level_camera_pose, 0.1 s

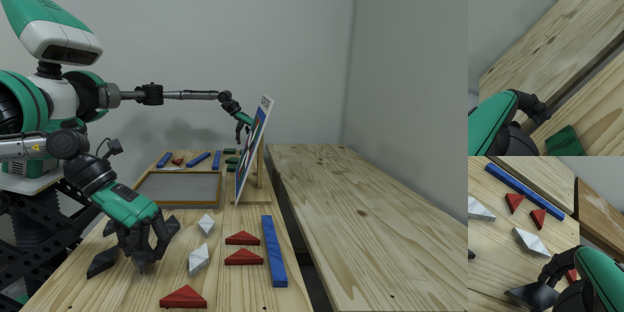R -165 312 470, -1 100 0, 98 1 -17, 33, tips 15 22 124, 24 70 125, 7 70 125, -10 41 58, -21 40 53. L 61 299 1288, 0 100 -1, -99 0 15, 60, tips 15 -9 124, 24 -84 125, 6 -84 125, -10 -40 66, -21 -39 59. Base. Camera 1155, 0 27 96, 100 0 0
R459578368499600500598501483033t500500500i500500500m500500500r500500500l500500500 L515575572500600499401500515060t500500500i500500500m500500500r500500500l500500500 B500500500

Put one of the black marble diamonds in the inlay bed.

R460575377500600500600500502018t501514497i499493498m499494499r500501498l500501499 Lr499500500
